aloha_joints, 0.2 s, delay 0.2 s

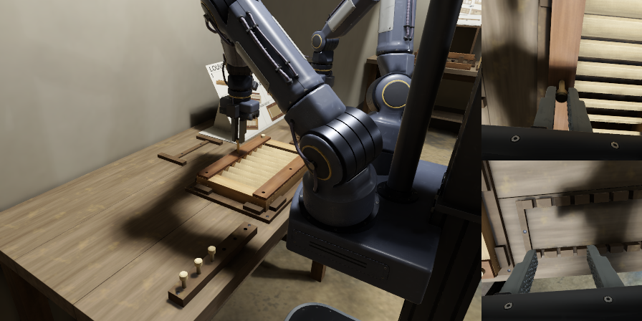R joints -21 11 -53 119 -12 44 -23, 325 -379 963, 0 0 -100, 0 -100 0, 60. L joints -21 54 20 89 -40 59 -28, 441 -58 924, 0 1 -100, -100 0 0, 13. Torso joints 540. Base. Camera -97 773 1338, 48 -76 -44, -84 -55 2
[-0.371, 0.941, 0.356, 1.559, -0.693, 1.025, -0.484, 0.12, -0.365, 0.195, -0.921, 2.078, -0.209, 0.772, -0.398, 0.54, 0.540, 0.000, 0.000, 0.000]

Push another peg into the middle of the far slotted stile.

[-0.370, 0.958, 0.346, 1.564, -0.703, 1.001, -0.477, 0.00, -0.365, 0.194, -0.921, 2.079, -0.209, 0.771, -0.398, 0.54, 0.540, 0.000, 0.000, 0.000]
